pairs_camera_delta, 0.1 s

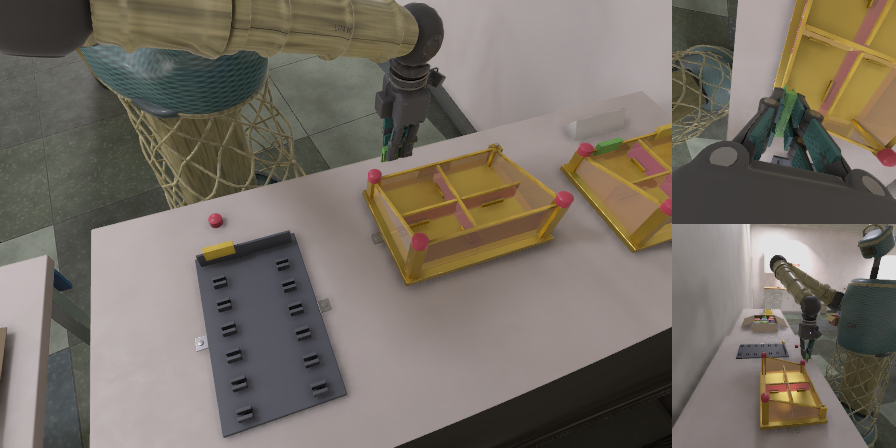R 119 -150 827, 1 58 81, 31 77 -55, 11. Base. Camera 736, -1 -58 -82

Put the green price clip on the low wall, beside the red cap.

position x=+19 y=+3 z=+20 rotation rx=+0.1 ry=+0.3 rz=-0.3 grip=-11 | base forward=+0 left=+0 turn_left=+0.0
